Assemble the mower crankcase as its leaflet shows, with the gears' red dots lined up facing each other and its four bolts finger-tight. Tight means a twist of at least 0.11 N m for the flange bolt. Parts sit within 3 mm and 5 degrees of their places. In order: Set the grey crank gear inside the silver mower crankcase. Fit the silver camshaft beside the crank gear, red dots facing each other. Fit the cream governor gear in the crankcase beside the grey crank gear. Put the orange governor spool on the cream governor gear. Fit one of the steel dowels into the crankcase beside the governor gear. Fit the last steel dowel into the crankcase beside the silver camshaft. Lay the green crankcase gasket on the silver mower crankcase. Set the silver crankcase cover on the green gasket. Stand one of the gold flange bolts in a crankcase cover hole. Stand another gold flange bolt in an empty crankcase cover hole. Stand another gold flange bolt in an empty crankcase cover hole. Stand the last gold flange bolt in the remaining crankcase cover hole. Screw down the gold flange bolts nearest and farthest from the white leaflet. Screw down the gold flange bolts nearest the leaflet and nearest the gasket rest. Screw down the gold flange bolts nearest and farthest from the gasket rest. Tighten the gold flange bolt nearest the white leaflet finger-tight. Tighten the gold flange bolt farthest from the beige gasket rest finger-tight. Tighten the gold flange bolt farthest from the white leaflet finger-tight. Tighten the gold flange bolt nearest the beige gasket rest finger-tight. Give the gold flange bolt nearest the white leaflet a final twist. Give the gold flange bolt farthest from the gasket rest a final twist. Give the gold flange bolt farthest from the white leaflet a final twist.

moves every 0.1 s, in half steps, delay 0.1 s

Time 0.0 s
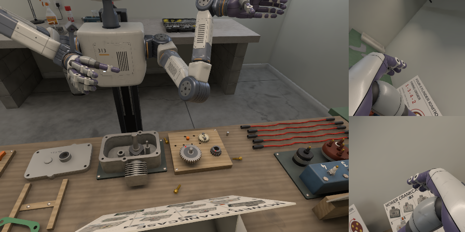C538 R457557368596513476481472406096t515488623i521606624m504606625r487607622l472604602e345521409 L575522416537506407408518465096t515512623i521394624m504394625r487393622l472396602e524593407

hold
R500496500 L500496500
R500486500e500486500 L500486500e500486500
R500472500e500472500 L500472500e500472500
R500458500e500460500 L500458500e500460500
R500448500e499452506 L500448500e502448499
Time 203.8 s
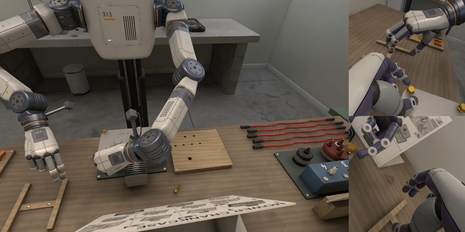C538 R415623335505596471561474425057t515510624i524583625m507583626r490540566l478539560e330560408 L446620350449562560577502563012t515472624i515433625m506457569r490459561l478460556e517579410

L502490496m500500502r500500502l501501503
L507480493m500501503
L509468489r500500502l501501503
L511464488m500500502r500500502
L508474490m500499502l500500501
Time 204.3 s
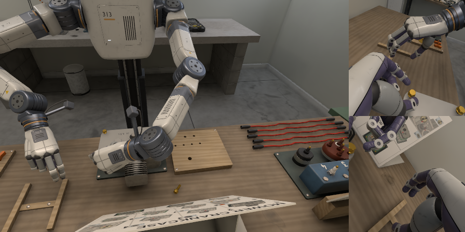C538 R415623335505596471561474425057t515510624i524583625m507583626r490540566l478539560e330560408 L447615348449562560577502563012t515472624i515433625m506458573r490459564l479461559e518576409

Lr500501501
L500500500r500501501
hold
hold
R530468511498496497500 L514486492498492497500t500501500i500499500
R559438522494492495500 L528474488495484493500
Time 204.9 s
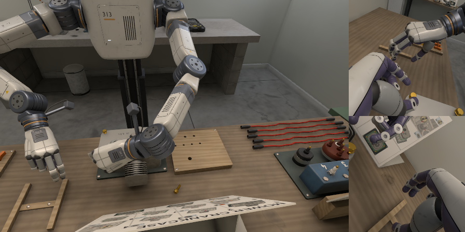C538 R417622335506595471561473426057t515510624i524583625m507583626r490540566l478539560e330560408 L448613347449563559576502565012t515473624i516433625m506457574r490460566l479461560e520575409

R582420530491490494500 L541478488492474489500e581490521
R585426534491490494500 L543494495490468485500
R587434534491490494500 L542502497489464484500
R582446530491490494500e533496470 L539504497486464483500
R553468519e524496478 L537504496486466483500
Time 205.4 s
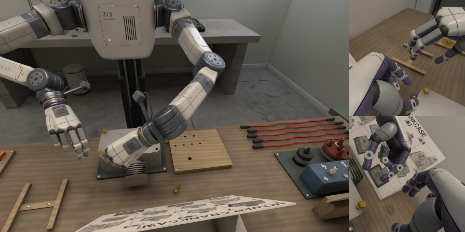C538 R438604343514592464566464434057t515510624i524583625m507583626r490540566l478539560e337559402 L458611344444574538556500583014t515473624i516433625m506457574r490460566l479461560e540573416

R522486507 L534504496486466483500
L532504497485468481500
L530506498483468480500
L530506498483468480500
L529508499483470480500
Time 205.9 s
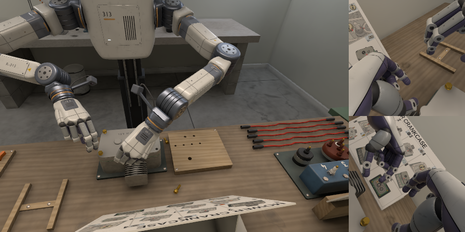C538 R441602344515592464566464434057t515510624i524583625m507583626r490540566l478539560e338558401 L467613342451586511531505595014t515473624i516433625m506457574r490460566l479461560e553565422

L526508499483470480500
L523508498482470478500
L523508498482470478500
L524508496482472478500
L525510494485470479500
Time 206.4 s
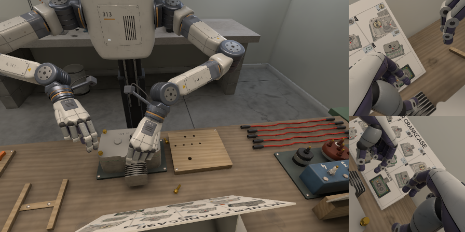C538 R441602344515592464566464434057t515510624i524583625m507583626r490540566l478539560e338558401 L474615341467594487508517598014t515473624i516433625m506457574r490460566l479461560e556567425

L525510494489470481500
L528512495494468485500
L530512494500468486500
L531516493506468488500
L533516491511468492500e481498484
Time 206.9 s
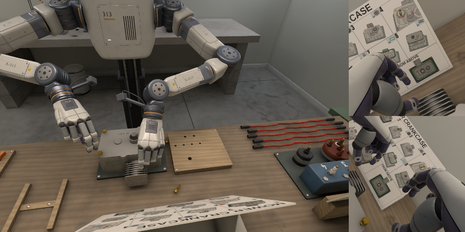C538 R441602344515592464566464434057t515510624i524583625m507583626r490540566l478539560e338558401 L481618339484596477486521597014t515473624i516433625m506457574r490460566l479461560e553571425

L535518490517468496500e482494481
L538518488520466498500
L538520488520466498500
R500500500499500498500 L538520488519466496500
L536522489520466493500
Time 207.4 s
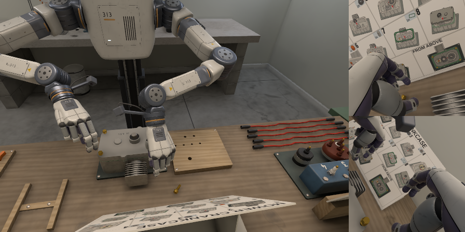C538 R441602344515592463566463435057t515510624i524583625m507583626r490540566l478539560e338559401 L492623337493599490456506590014t515473624i516433625m506457574r490460566l479461560e547571420

L536522489519464492500
L536524489518464490500
L538526488516466489500
L538526488515466487500
L536526489514466485500e453496474
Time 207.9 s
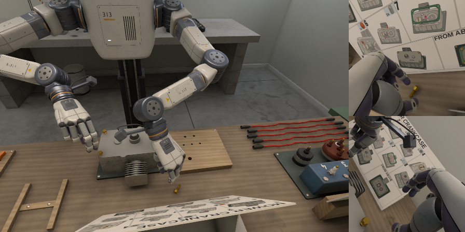C538 R441602344515592463566463435057t515510624i524583625m507583626r490540566l478539560e338559401 L502629335502600505431498573014t515473624i516433625m506457574r490460566l479461560e538572414

L536526489513464484500
L535524490513466484500
L523516494508478490500
hold
hold
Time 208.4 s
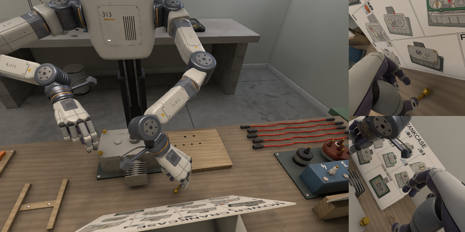C538 R441602344515592463566463435057t515510624i524583625m507583626r490540566l478539560e338559401 L509634333509599514417500555014t515473624i516433625m506457574r490460566l479461560e528571410

hold
hold
L497524495500498500500
L493546490500496500500
L494554492502496499500
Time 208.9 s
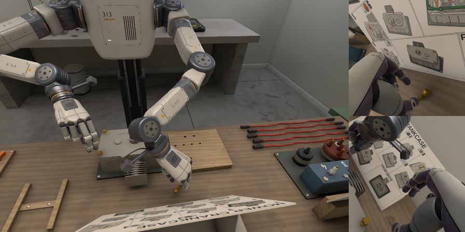C538 R441602344515592463566463435057t515510624i524583625m507583626r490540566l478539560e338559401 L508639332509599515416500554014t515473624i516433625m506457574r490460566l479461560e525573409

L498542494500496500500
L500534500
L498522501
L501512502
hold
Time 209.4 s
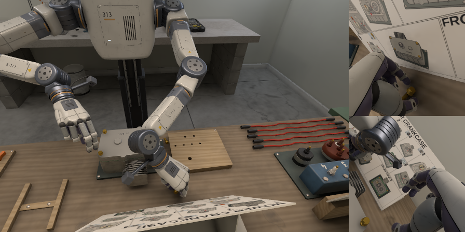C538 R441602344515592463566463435057t515510624i524583625m507583626r490540566l478539560e338559401 L508646332509599515415500553014t515473624i516433625m506457574r490460566l479461560e520576410

hold
Lt500495500i500504500
hold
R500500500
Lt500496500i500505500
Lt500496500i500505500
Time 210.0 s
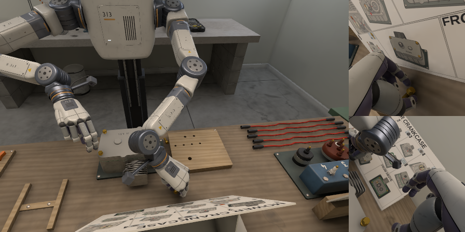C538 R441602344515592463566463435057t515510624i524583625m507583626r490540566l478539560e338559401 L508646332509599514415500553007t515469624i515436626m506457574r490460566l479461560e520576410

Lt500496500i500506500
Lt500496500i501507500
Lt500496500i501505500
Lt500497499i501506498
Lt500493497i501510496m500500497r500500497l500500498
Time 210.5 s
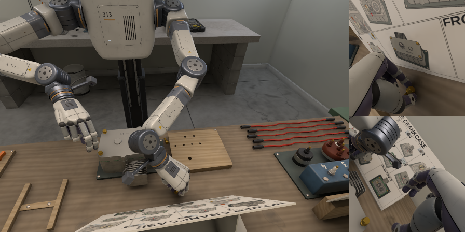C538 R441602344515592463566463435057t515510624i524583625m507583626r490540566l478539560e338559401 L508646332509599514415500553002t515465625i516439627m506457574r490460566l479461560e520576410

Ll501500497
Lt501490497i502509497m500500497r500500497
Lm500500497r500500497l501499497
Lm500500497r500500497
Lt501492498m500500497l500500498
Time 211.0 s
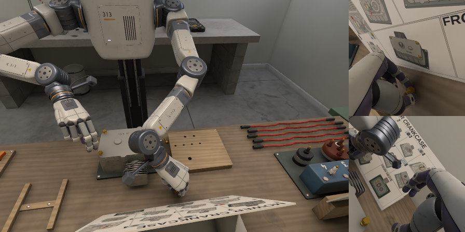C538 R441602344515592463566463435057t515510624i524583625m507583626r490540566l478539560e338559401 L508646332509599514415500553001t515465624i516440626m506456570r490460561l479460556e520576410

L500492500m500500497r500500497l500500498
L498480501
L498460501497502502500t501493498i500508498m500500497r499499498l500499498
L496450508492504506500t501495499i500506499m500499498e549480507
L494450516482506513500m500499500r499498501l500499500
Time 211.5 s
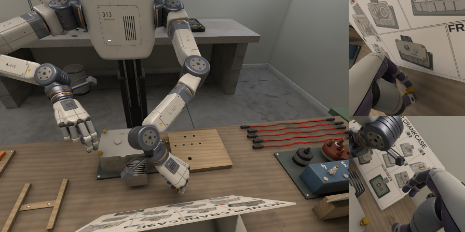C538 R441602344515592463566463435057t515510624i524583625m507583626r490540566l478539560e338559401 L507639332508599512416500554002t515465624i515440626m507456565r490459558l479459553e526574410

L491458526474506518500m500500502r500499502l500500501
L490464531469508522500t501494498
L487464531468508525500t501493498i501507498
L487466531470508523500t501492498
L486468529470508523500i501509497m500500499r500500499
